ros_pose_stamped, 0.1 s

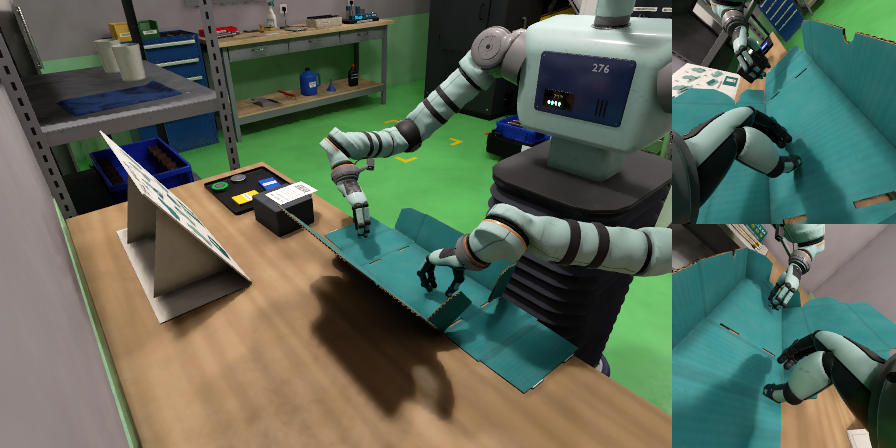R 521 -212 848, 6 16 -98, 37 91 18, 34, tips 13 17 104, 17 63 106, 3 64 106. L 514 29 826, 0 -2 -100, -23 97 -2, 21, tips 13 -24 104, 17 -57 105, 3 -59 105. Base. Camera 1024 427 1355, -48 -71 -52, -81 58 -4
right_pose: {position: {x: 0.5207, y: -0.2115, z: 0.8481}, orientation: {x: 0.188, y: 0.978, z: 0.087, w: 0.016}}
right_gripper: {position: 0.0340}
right_thumb: {thumb_x: 0.0131, thumb_y: 0.0167, thumb_z: 0.1044}
right_index: {index_x: 0.0173, index_y: 0.0631, index_z: 0.1055}
right_middle: {middle_x: 0.0035, middle_y: 0.0635, middle_z: 0.1055}
left_pose: {position: {x: 0.5141, y: 0.0291, z: 0.8257}, orientation: {x: -0.118, y: 0.993, z: -0.013, w: 0.000}}
left_gripper: {position: 0.0213}
left_thumb: {thumb_x: 0.0132, thumb_y: -0.0238, thumb_z: 0.1040}
left_index: {index_x: 0.0173, index_y: -0.0569, index_z: 0.1048}
left_middle: {middle_x: 0.0033, middle_y: -0.0586, middle_z: 0.1053}
base: {forward: 0.0000, left: 0.0000, turn_left: 0.000}

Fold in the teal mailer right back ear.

right_pose: {position: {x: 0.5440, y: -0.2526, z: 0.8446}, orientation: {x: 0.210, y: 0.972, z: 0.100, w: -0.009}}
right_gripper: {position: 0.0363}
right_thumb: {thumb_x: 0.0131, thumb_y: 0.0149, thumb_z: 0.1045}
right_index: {index_x: 0.0173, index_y: 0.0639, index_z: 0.1056}
right_middle: {middle_x: 0.0035, middle_y: 0.0640, middle_z: 0.1056}
left_pose: {position: {x: 0.5128, y: 0.0226, z: 0.8091}, orientation: {x: -0.117, y: 0.993, z: -0.001, w: -0.001}}
left_gripper: {position: 0.0282}
left_thumb: {thumb_x: 0.0129, thumb_y: -0.0186, thumb_z: 0.1048}
left_index: {index_x: 0.0175, index_y: -0.0592, index_z: 0.1051}
left_middle: {middle_x: 0.0033, middle_y: -0.0602, middle_z: 0.1057}
